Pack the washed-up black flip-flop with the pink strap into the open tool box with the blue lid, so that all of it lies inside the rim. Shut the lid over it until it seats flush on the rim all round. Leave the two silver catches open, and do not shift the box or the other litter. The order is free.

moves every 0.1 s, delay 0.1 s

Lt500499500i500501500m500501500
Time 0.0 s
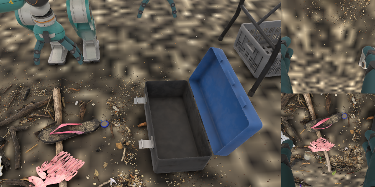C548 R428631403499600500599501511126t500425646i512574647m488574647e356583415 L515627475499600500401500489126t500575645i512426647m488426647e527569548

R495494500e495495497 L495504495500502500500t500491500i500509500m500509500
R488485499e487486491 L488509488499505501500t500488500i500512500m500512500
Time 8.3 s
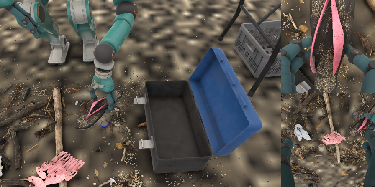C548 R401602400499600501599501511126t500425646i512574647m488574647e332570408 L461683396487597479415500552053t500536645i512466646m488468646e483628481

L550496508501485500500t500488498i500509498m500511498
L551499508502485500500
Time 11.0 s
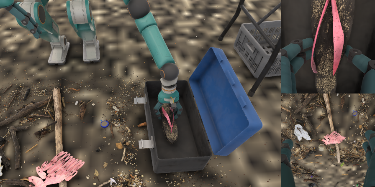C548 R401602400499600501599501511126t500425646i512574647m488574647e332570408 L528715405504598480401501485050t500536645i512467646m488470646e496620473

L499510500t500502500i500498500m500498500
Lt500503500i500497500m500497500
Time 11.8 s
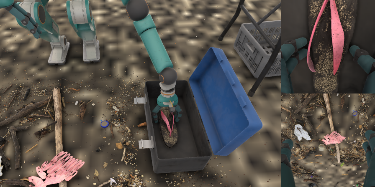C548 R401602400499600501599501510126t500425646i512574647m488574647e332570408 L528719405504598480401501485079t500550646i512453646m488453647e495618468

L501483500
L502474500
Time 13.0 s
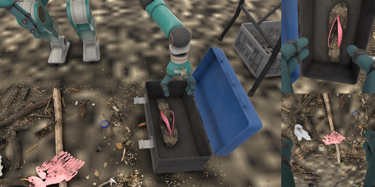C548 R401602400499600501599501511126t500425646i512574647m488574647e332570408 L536670405507598484401505485071t500544646i512457646m488456647e508616485

L532458499507501495500t500498500
L532459499507501495500t500494500i500504500m500504500
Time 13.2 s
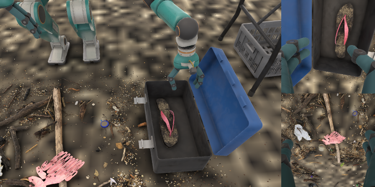C548 R401602400499600501599501511126t500425646i512574647m488574647e332570408 L543660405511599489401510486069t500544646i512459646m488458647e513611481

L530461499507501495500t500499500i500501500m500501500
L526466499506500495500i500499500
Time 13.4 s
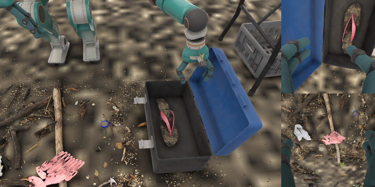C548 R401602400499600501599501511126t500425646i512574647m488574647e332570408 L550651405515599494402514488066t500542646i512460646m488459647e517605478

L520474499505500496500t500501500i500498500m500499500
L514482499
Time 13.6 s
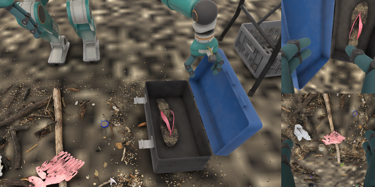C548 R401602400499600501599501511126t500425646i512574647m488574647e332570408 L556643405518598499402518489064t500542646i512460646m488460647e520600474

L509489500502500499500
L504495500
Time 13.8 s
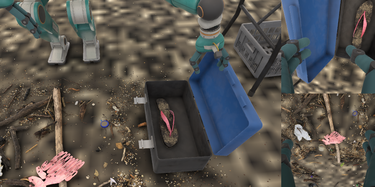C548 R401602400499600501599501511126t500425646i512574647m488574647e332570408 L560639405520598501403520489065t500542646i512459646m488460647e522597472

L501499500
hold
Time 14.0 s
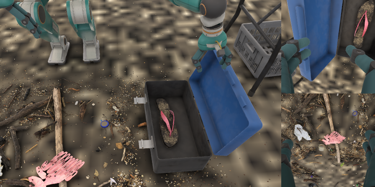C548 R401602400499600501599501511126t500425646i512574647m488574647e332570408 L561638405520598502403521489066t500542646i512459646m488460647e522596471

hold
L512504501
L525509502
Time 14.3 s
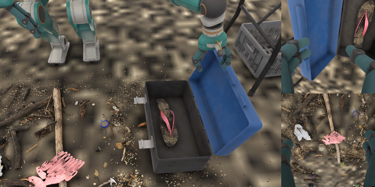C548 R401602400499600501599501511126t500425646i512574647m488574647e332570408 L561638405521598502403521489066t500542646i512459646m488460647e522596471

L537513503
L543517504500501499500
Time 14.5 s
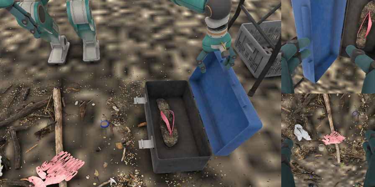C548 R401602400499600501599501511126t500425646i512574647m488574647e332570408 L566640405520598503403520489066t500542646i512459646m488460647e523594470

L538526504
L525532502
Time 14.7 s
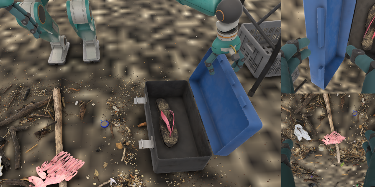C548 R401602400499600501599501510126t500425646i512574647m488574647e332570408 L576643406520598503403521490066t500542646i512459646m488460647e524590467

L506533499499500498500
L491528496499500497500
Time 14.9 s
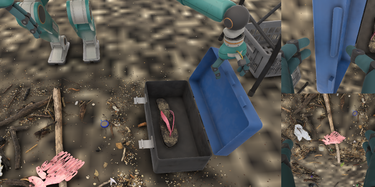C548 R401602400499600501599501510126t500425646i512574647m488574647e332570408 L582650406521598503403521490066t500542646i512459646m488460647e523588463

L480512492500500495500
L472495490500500493500
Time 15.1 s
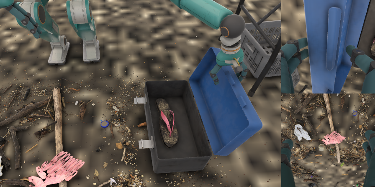C548 R401602400499600501599501511126t500425646i512574647m488574647e332570408 L580657406522597502403523490066t500542646i512459646m488460647e521591463

L464488487498500491500i500501500
L460488486497500490500i500502500
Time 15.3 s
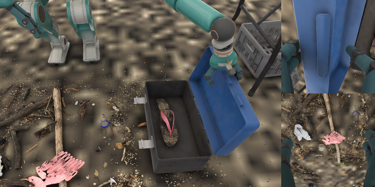C548 R401602400499600501599501511126t500425646i512574647m488574647e332570408 L574656404528596502404528490067t500542646i512457646m488458647e520596467

L456491485497501489500
L454494486497502488500m500502500
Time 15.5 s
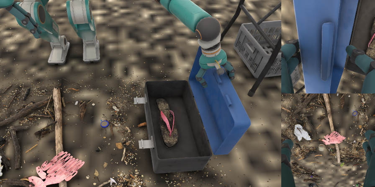C548 R401602400499600501599501511126t500425646i512574647m488574647e332570408 L566653401535594500407535489067t500542646i512457646m488458647e518601470

L453500488497502487500i500503500e487517505
L453505489497503487500m500502500
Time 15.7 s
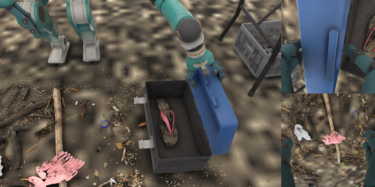C548 R401602400499600501599501511126t500425646i512574647m488574647e332570408 L556652397544590497410543489067t500542646i512458647m488458647e515605472

L453511491498504486500i500502500
L454515494499505486500t500503500i500497500m500497500
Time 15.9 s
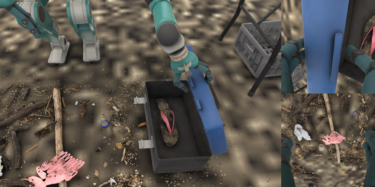C548 R401602400499600501599501510126t500425646i512574647m488574647e332570408 L546652395552585494415552490066t500542646i512459647m488459647e512609473

L457521495499506487500
L462526495500506488500
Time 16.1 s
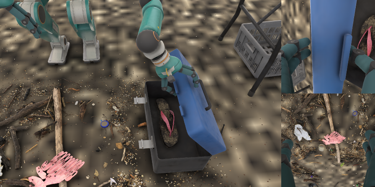C548 R401602400499600501599501511126t500425646i512574647m488574647e332570408 L535655394561579491421561492067t500543646i512460647m488459647e507613473

L466529495501505488500t500501500
L471530495502505489500
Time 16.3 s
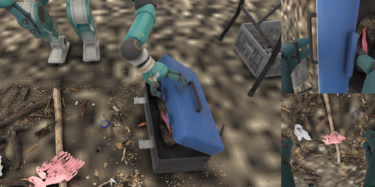C548 R401602400499600501599501511126t500425646i512574647m488574647e332570408 L527661392568572488427568496071t500545646i512457647m488457647e502616473

L476528496505506491500e481506489
L481524496506505493500
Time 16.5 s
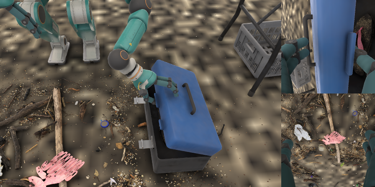C548 R401602400499600501599501511126t500425646i512574647m488574647e332570408 L520668391574566486433574499073t500546646i512457647m488456647e496619471

L484521497504503494500t500498499
L486519498502502495500
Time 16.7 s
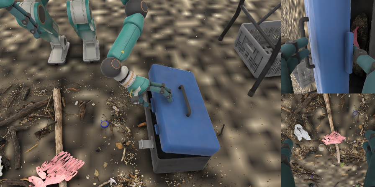C548 R401602400499600501599501510126t500425646i512574647m488574647e332570408 L516673390577562486438578505073t500547646i512457647m488456647e492620468

L488516499501501496500
L489513499500500497500t500497500
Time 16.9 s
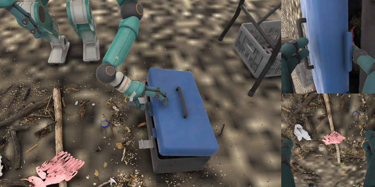C548 R401602400499600501599501511126t500425646i512574647m488574647e332570408 L513677390579559486441581508073t500547645i512457647m488456647e488620466

L492511499499500497500
L493510500499500497500t500496500
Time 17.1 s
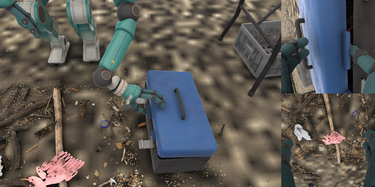C548 R401602400499600501599501511126t500425646i512574647m488574647e332570408 L511680390581557486444582508073t500547645i512457647m488456647e485621465

L494509500500500498500
L495508500500500499500t500496500
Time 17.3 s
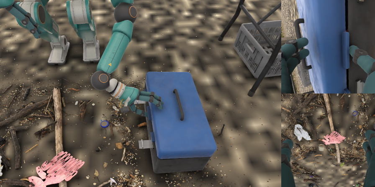C548 R401602400499600501599501511126t500425646i512574647m488574647e332570408 L510682389582555486445584507073t500547645i512457647m488456647e482621464

L494508499500500499500
L491508500500500499500
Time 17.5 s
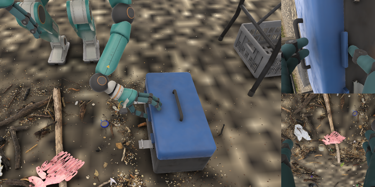C548 R401602400499600501599501511126t500425646i512574647m488574647e332570408 L508684389583553486447584507071t500545645i512457647m488456647e480621462

L485505499t500501500
L480501498t500502500
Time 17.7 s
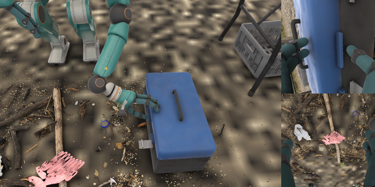C548 R401602400499600501599501511126t500425646i512574647m488574647e332570408 L506686389584553486448585507069t500543645i512457647m488456647e478621461

L486500499
hold
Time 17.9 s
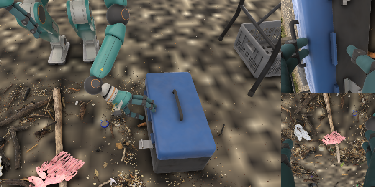C548 R401602400499600501599501511126t500425646i512574647m488574647e332570408 L502686389584553485448585507071t500544645i512456647m488456647e475621460

L500500500
L500500500
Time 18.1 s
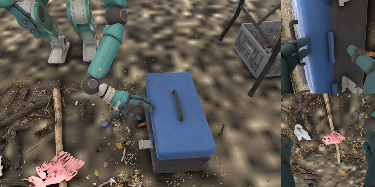C548 R401602400499600501599501511126t500425646i512574647m488574647e332570408 L501686389584553485448585507072t500545645i512456647m488456647e474621460

L500499500
L497494500500500503500
L493488500501500506500
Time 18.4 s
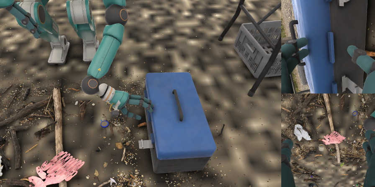C548 R401602400499600501599501511126t500425646i512574647m488574647e332570408 L501686389584553485448585507072t500545645i512456647m488456647e474621460

L489480500501500509500
L486475500502500512500e515500507
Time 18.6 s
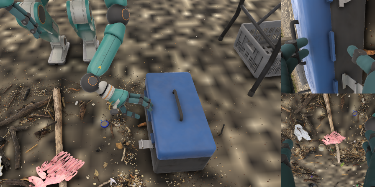C548 R401602400499600501599501511126t500425646i512574647m488574647e332570408 L499684389581556486444583508072t500545645i512456647m488456647e476622462

L486474501502500512500e514499505
L487476500502500511500
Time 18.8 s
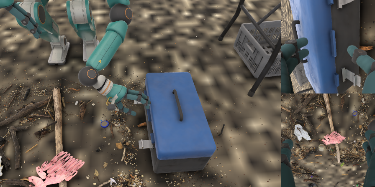C548 R401602400499600501599501511126t500425646i512574647m488574647e332570408 L496678389576564486437577509072t500545645i512456647m488456647e479622464

L490483500502500508500
L493489500501500506500
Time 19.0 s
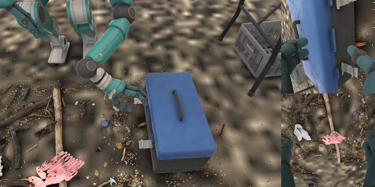C548 R401602400499600501599501510126t500425646i512574647m488574647e332570408 L493673389570570487430571510072t500545645i512456647m488456647e482622465

L496495500
L499498500
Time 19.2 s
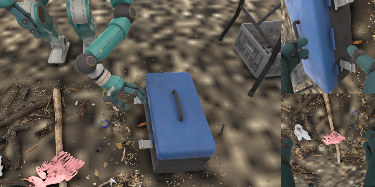C548 R401602400499600501599501510126t500425646i512574647m488574647e332570408 L491671389567574488427568511072t500545645i512456647m488456647e482622465

hold
hold
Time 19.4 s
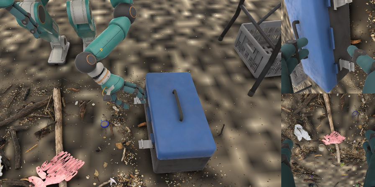C548 R401602400499600501599501511126t500425646i512574647m488574647e332570408 L491670389566574488427567511072t500545645i512456647m488456647e482622465

hold
hold
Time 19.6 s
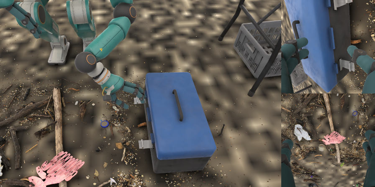C548 R401602400499600501599501511126t500425646i512574647m488574647e332570408 L491670389566574488427567511072t500545645i512456647m488456647e482622465

hold
hold
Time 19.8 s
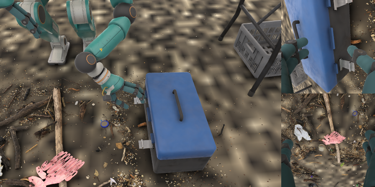C548 R401602400499600501599501511126t500425646i512574647m488574647e332570408 L491670389566574488427567511072t500545645i512456647m488456647e482622465

hold
hold
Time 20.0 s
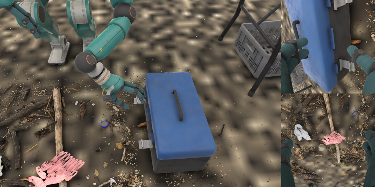C548 R401602400499600501599501511126t500425646i512574647m488574647e332570408 L491670389566574488427567511072t500545645i512456647m488456647e482622465

done
